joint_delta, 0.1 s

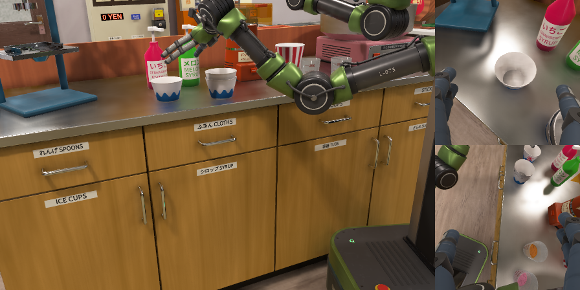R joints 56 97 143 -32 91 -21, 247 -211 1178, 65 11 -75, 44 -86 25, 126, tips 0 -75 146, 12 74 147, -12 74 147. L joints -18 61 75 52 -97 74, 766 -122 1010, 65 -45 -61, -61 -79 -7, 126, tips 0 75 145, 12 -74 147, -12 -74 147. Torso joints 335. Camera 717 1105 1184, -4 -93 -37, -100 5 -4

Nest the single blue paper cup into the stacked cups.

R499501500500500501500 L478523404483554444500
